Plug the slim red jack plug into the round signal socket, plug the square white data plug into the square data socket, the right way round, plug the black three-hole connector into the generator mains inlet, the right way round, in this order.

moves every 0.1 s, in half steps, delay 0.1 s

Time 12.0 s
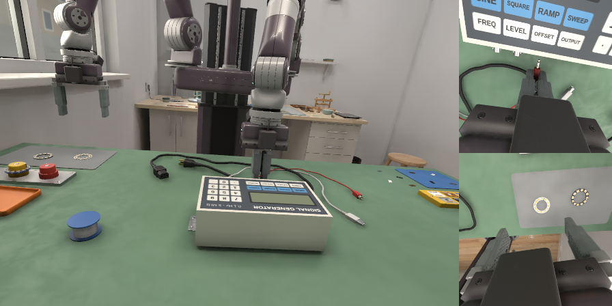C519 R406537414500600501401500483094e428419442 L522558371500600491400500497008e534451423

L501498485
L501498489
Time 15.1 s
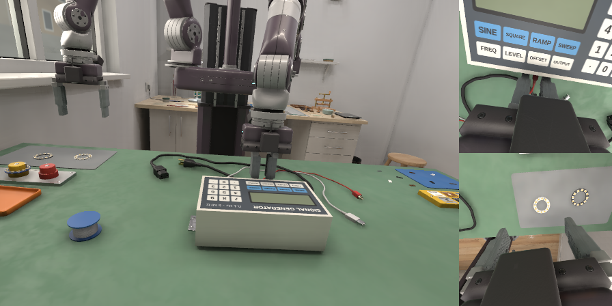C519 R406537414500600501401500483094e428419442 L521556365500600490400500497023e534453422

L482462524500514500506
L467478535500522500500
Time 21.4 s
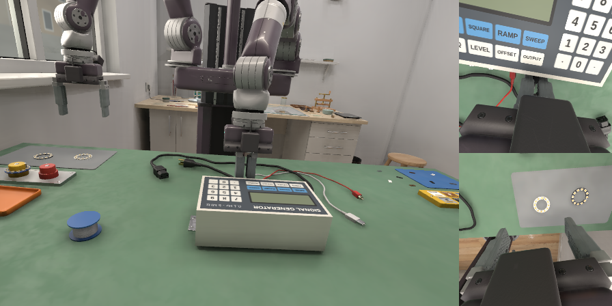C519 R406536414500600500401500483094e428419442 L513559365501599487400500497011e529458423

L502498488
L502498496496500500500
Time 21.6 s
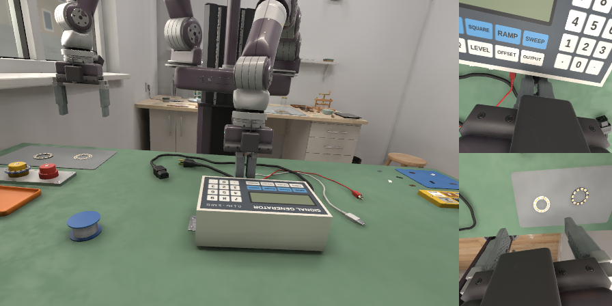C519 R406536414500600500401500483094e428419442 L513559365501599487400500497011e529458423

L502498501497500501500
L502498505
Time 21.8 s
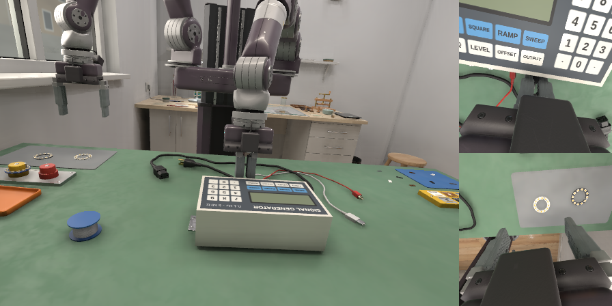C519 R406537414500600501401500483094e428419442 L513559365501599486400500497011e529456423

hold
hold
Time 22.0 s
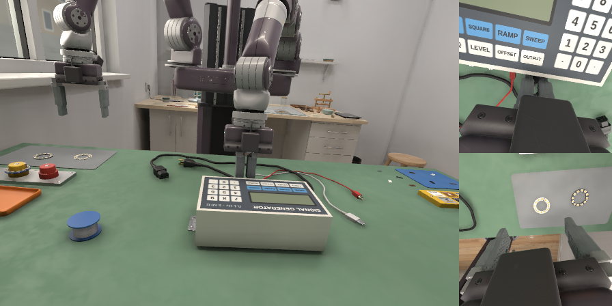C519 R406537413500600501401500483094e428419442 L513559365500599486400500497011e529456423

hold
hold
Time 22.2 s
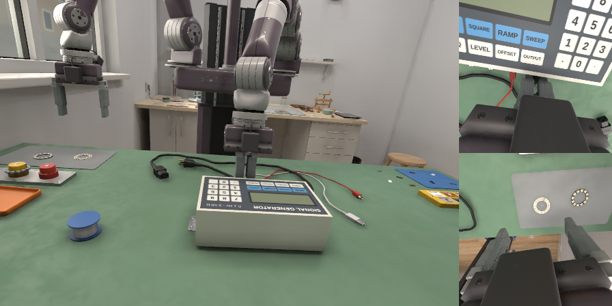C519 R406537413500600501401500483094e428419442 L513559365500599485400500497011e529456423

L501498503500500500512
L502496501
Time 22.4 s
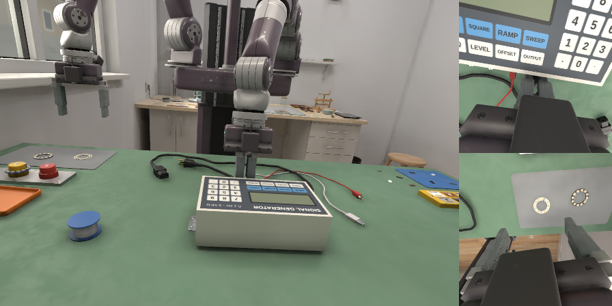C519 R406537413500600501401500483094e428419442 L513559365500599485400500497023e529456423

hold
R502498501 L502498501
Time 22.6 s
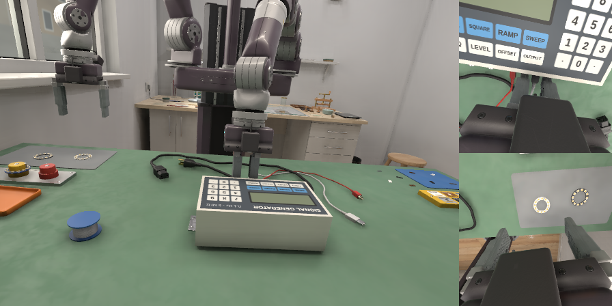C519 R406537414500600501401500483094e428419442 L513558365500599485400500497023e529456423

hold
hold
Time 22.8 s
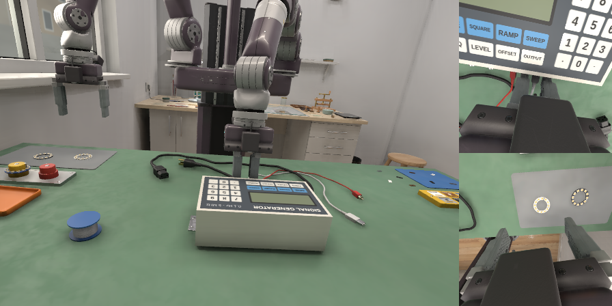C519 R406537413500600501401500483094e428419442 L513559365500599485400500497023e529456423

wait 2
L501488503
L499476506500498500503
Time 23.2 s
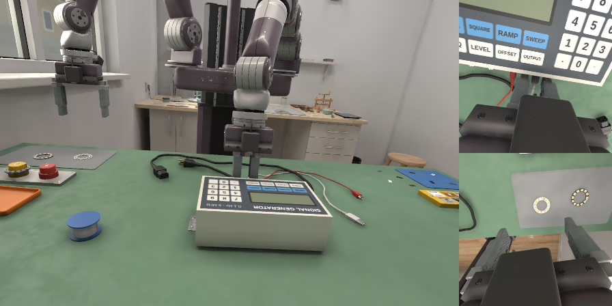C519 R406537414500600501401500483094e428419442 L513558365500599485400500497023e529455424

L485464515500494500500
L465460527498488499504
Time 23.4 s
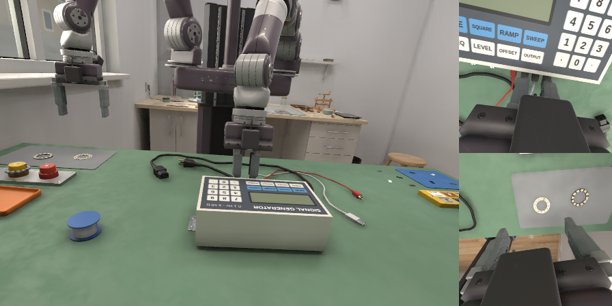C519 R406537413500600501401500483094e428419442 L512555365501599485400500496026e528452425

L441472538498480499500
L420490547498474499504
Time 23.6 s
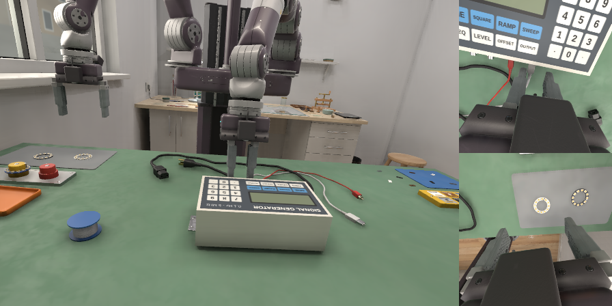C519 R406537413500600501401500483094e428419442 L507552368502599484400500491030e524449427

L409502551498470499500
L407502550496468500505
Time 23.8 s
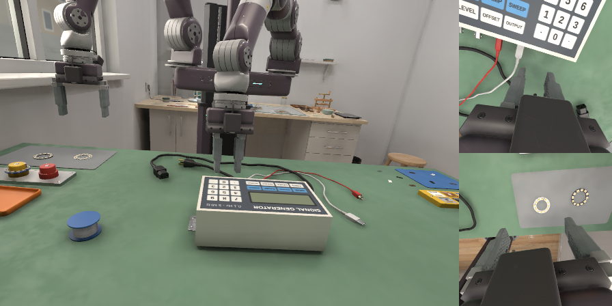C519 R406537414500600501401500483094e428419442 L498551373504599484402500480034e518449430

L408502552496468500500
L410502553497470501505
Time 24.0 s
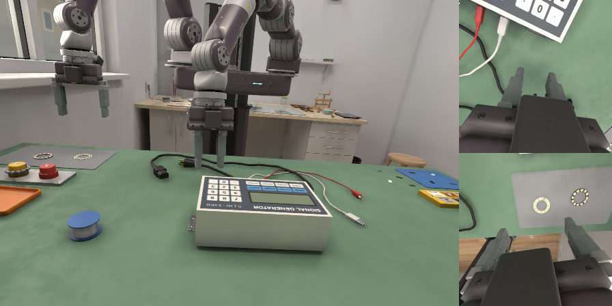C519 R406537413500600501401500483094e428419442 L488552378506598483405500469039e511450434

L408502552497470501500
L411506552498470499500
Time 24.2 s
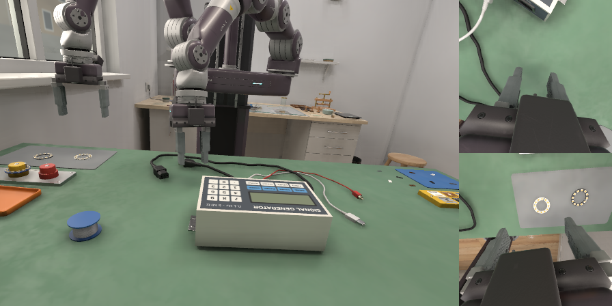C519 R406537413500600501401500483094e428419442 L479552383508598483409500459044e505452437

L420510547498472499500
L433516539497474501500
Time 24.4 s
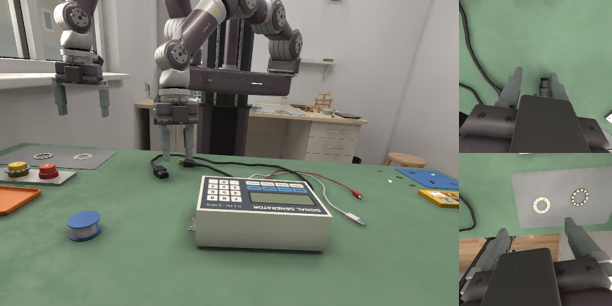C519 R406537414500600501401500483094e428419442 L469553389511598483414501449044e499456440

L453514527497482501500
L473512517497490501500
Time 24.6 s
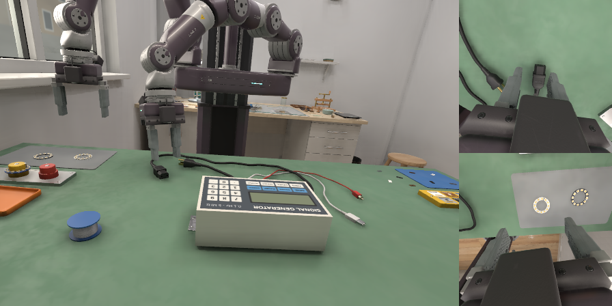C519 R406537414500600501401500483094e428419442 L462555392512598484419500441044e496460442

L489506508499496502500
L497500505
